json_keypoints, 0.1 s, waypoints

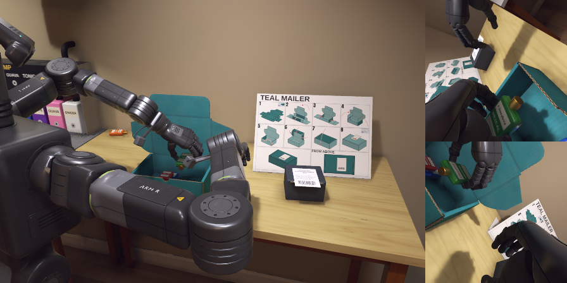R 445 -371 131, 39 -14 -91, 79 55 26, 46, tips 16 16 125, 21 76 126, 4 77 126, -12 77 122, -27 80 110. L 473 -167 118, 40 12 -91, -28 96 0, 49, tips 16 -14 124, 20 -78 125, 5 -78 125, -12 -73 122, -28 -73 109. Base. Camera -322 -750 608, 78 47 -40, 51 -86 -2
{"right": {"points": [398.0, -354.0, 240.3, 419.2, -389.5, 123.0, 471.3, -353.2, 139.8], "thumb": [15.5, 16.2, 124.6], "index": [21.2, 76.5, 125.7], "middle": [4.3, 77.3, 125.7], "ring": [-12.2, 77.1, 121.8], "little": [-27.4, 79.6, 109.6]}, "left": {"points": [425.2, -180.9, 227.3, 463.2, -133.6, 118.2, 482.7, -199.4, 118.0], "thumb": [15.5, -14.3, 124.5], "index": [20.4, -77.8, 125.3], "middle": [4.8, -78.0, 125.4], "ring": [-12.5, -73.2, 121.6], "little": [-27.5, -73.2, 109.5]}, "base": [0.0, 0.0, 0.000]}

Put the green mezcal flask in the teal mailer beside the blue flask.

{"right": {"points": [398.0, -353.8, 240.5, 419.6, -388.9, 123.1, 471.3, -352.3, 140.0], "thumb": [15.6, 15.8, 124.6], "index": [21.2, 76.3, 125.7], "ring": [-13.1, 77.2, 121.8], "little": [-27.4, 80.0, 109.6]}, "left": {"points": [433.2, -177.6, 158.0, 473.0, -137.1, 48.9, 488.4, -188.9, 48.7], "thumb": [15.5, -36.4, 120.3], "index": [20.6, -64.9, 123.3], "middle": [4.3, -69.2, 123.6], "ring": [-12.8, -70.3, 121.0], "little": [-27.6, -73.1, 109.5]}, "base": [-0.3, -0.4, 0.000]}
